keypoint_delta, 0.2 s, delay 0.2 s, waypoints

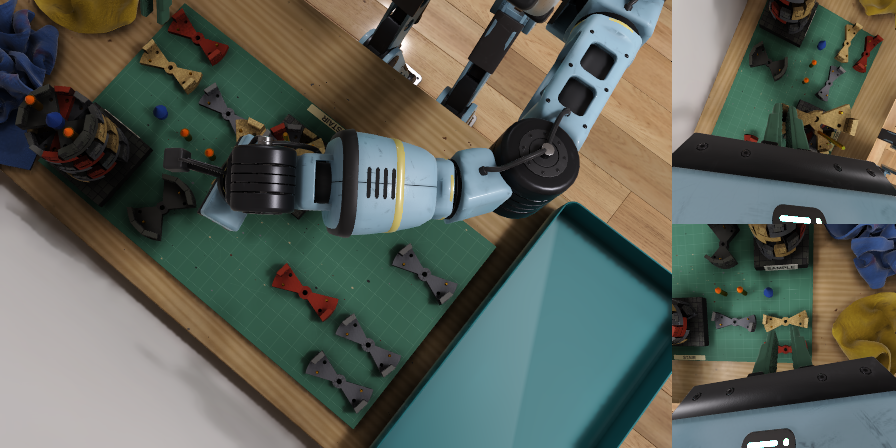R -285 919 502, -20 90 -38, -88 0 47, 18. L -162 860 211, -39 90 19, 46 1 89, 7. Base. Camera 1080, -1 98 18, 100 1 0

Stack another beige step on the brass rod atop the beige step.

R501500499500499501500500502 L501481506519501515515501535 B499500500
